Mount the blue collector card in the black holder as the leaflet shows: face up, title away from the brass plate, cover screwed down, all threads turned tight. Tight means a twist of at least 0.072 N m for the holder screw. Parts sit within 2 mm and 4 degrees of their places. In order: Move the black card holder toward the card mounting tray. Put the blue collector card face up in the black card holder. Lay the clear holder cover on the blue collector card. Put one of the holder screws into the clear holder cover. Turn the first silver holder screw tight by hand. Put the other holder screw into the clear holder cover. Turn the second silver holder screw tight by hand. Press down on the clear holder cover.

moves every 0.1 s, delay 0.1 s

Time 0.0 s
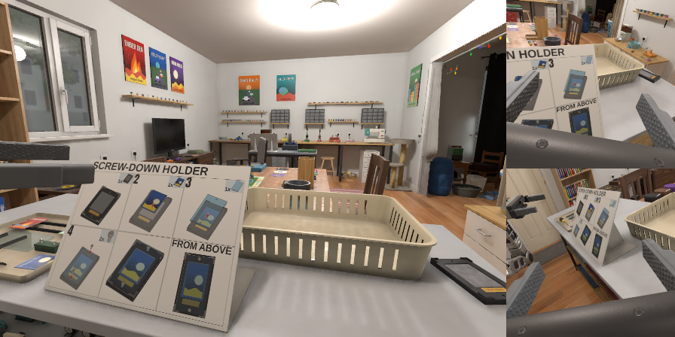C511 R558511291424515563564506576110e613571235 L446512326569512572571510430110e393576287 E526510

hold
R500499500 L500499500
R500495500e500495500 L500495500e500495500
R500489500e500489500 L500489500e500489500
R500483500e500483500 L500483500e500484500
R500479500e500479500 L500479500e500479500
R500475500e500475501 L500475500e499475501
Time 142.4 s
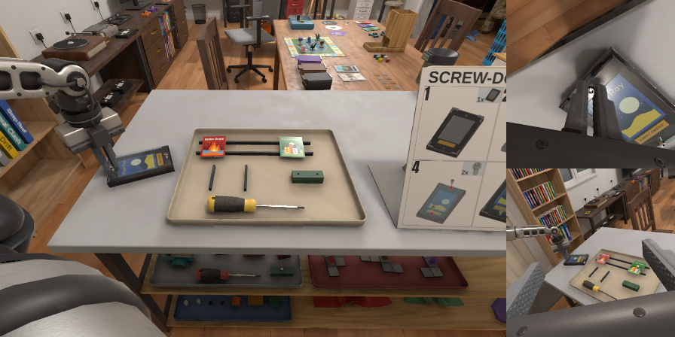C544 R567498285434515574575505566110e614557220 L415602360500600500572500569007e391521297 E534543

L500501500500556500500
L500501500500555500500
L500501500500555500500
L500501500500555500500
L500501500500555500500
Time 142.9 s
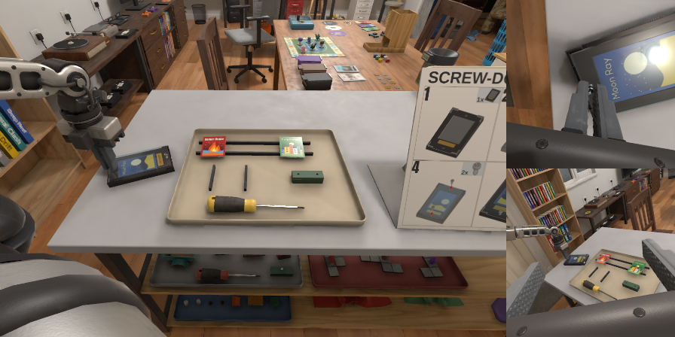C544 R567498285434515574575505566110e614557220 L415602360500600500596500473007e391521297 E534543

L500501500500555500500
L500501500500555500500e499503499
L500501500500555500500
L500501500500555500500
L500501500500555500500
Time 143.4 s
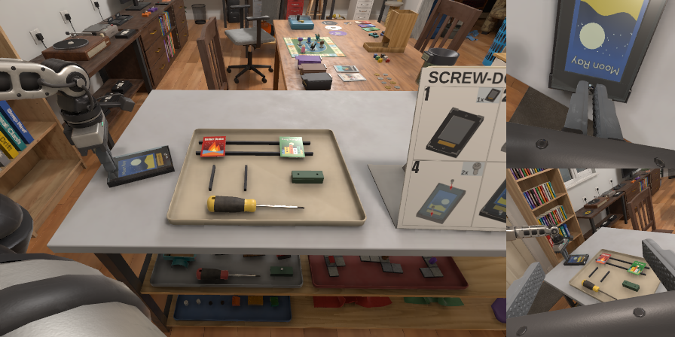C544 R567498285434515574575505566110e614557220 L414602360500600500527500404007e390521297 E534543

L500501500500555500500
L500501500500556500500
L500501500499556500500
L500501500499552500500
L500501500500532500500
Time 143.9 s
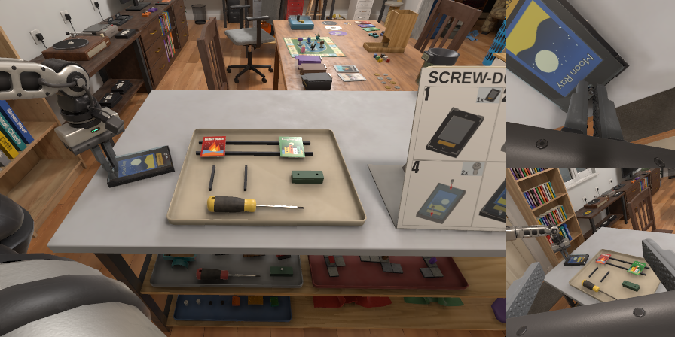C544 R567498285434515574575505566110e614557220 L414602360500600500432500427008e391521297 E534543

L500501500500512500500
hold
hold
L500501500500514500500e499503499
L500501500500529500500
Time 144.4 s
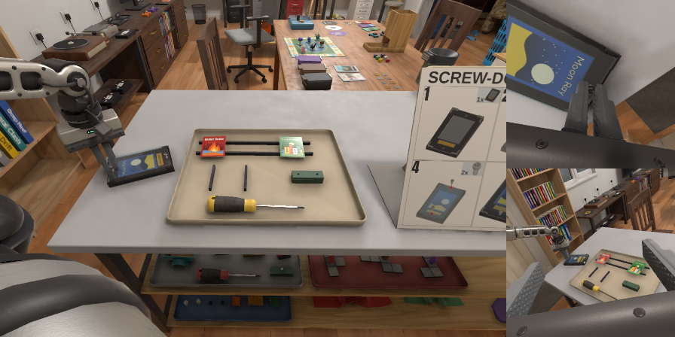C544 R567498285434515574575505566110e614557220 L414602360500600500418500443008e391521297 E534543

L500501500500535500500
L500501500500535500500
L500501500500535500500
L500501500500533500500
L500501500500521500500
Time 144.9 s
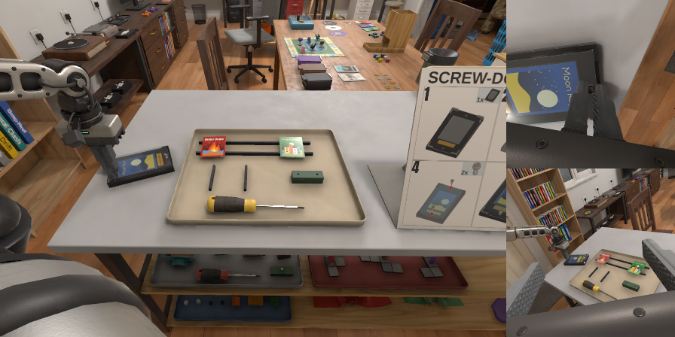C544 R567498285434515574575505566110e614557220 L415602360500600500400500503008e390522297 E534543

hold
hold
hold
L500501500500500500522
hold
hold
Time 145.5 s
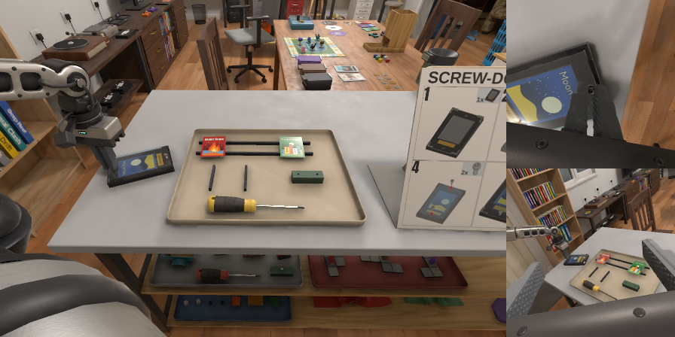C544 R567498285434515574575505566110e614557220 L415602360500600500401500516016e390522297 E534543

hold
L500499500
L500496500
L500489500
L501482499
L502476496501497501509
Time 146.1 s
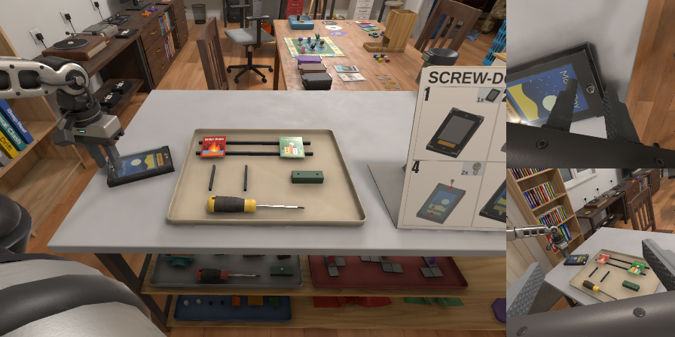C544 R567498285434515574575505566110e614557220 L415600360500600500401500516030e390521296 E534543

L503471491504494502500e494490484
L505469487507489502517e492486476
L506468485511484503500e492484472
L507468485514481503514
L507469484515479502500
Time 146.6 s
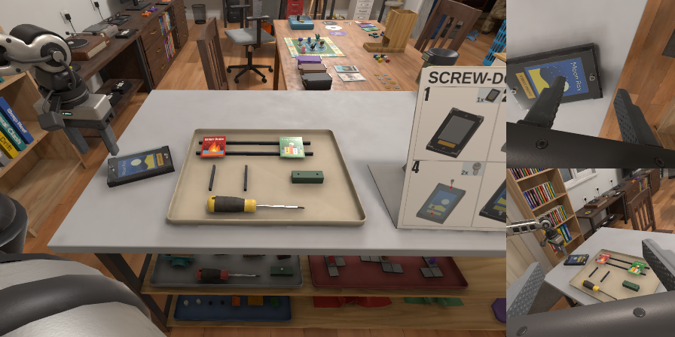C544 R567498285434515574575506566110e614557220 L417585355495599511400496499056e387515286 E534543

L506473485515480501500
L505479486514482500500
L505487490511486499500
L503495494508491499500
L502500497504495499500
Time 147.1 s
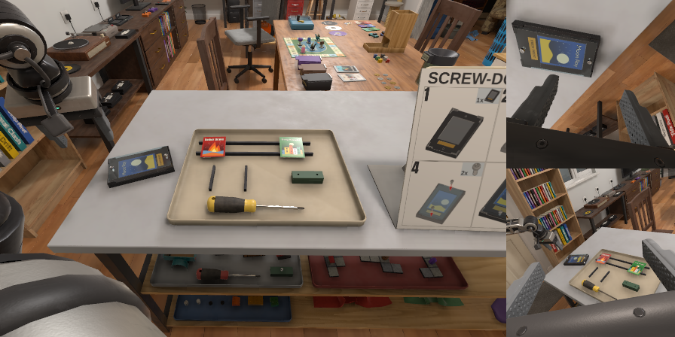C544 R567498285434515574575505566110e614557220 L420572347486593533406499465070e385508272 E534543

hold
hold
hold
hold
hold
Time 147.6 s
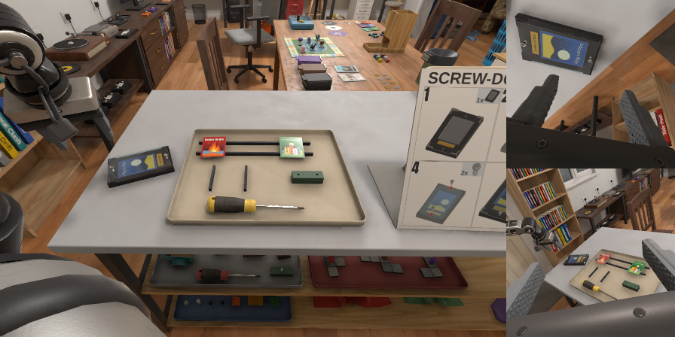C544 R567498285434515574575505566110e614557220 L420572347485592536408501461070e385508270 E534543

hold
hold
hold
hold
